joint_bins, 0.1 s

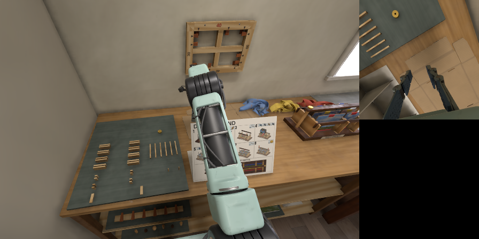R joints -2 62 -18 52 17 69 91, 693 -67 142, 0 -1 -100, 97 -24 0, 46. Torso joints 453. Base. Camera 3 123 747, 74 -11 -67, -15 -99 0

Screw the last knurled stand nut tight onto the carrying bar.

123 130 132 128 125 125 116 85 128 128 128 128
